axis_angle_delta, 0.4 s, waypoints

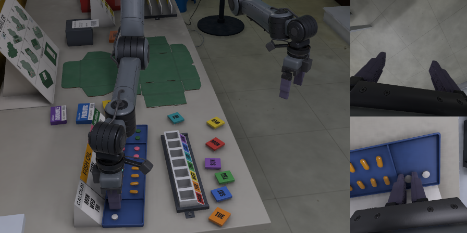R 325 -677 827, 0 0 -100, 63 -78 0, 15. L 492 -16 905, 0 0 -100, 0 100 0, 94. Base. Camera 925 -1209 1669, -49 64 -59, 80 61 0

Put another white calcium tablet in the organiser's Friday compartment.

right position: -1.2 7.9 2.8; rotation: 0.93 0.32 0.14 0.1; gripper: 1.3
left position: 0.0 0.0 0.0
base: 0.0 0.0 0.0
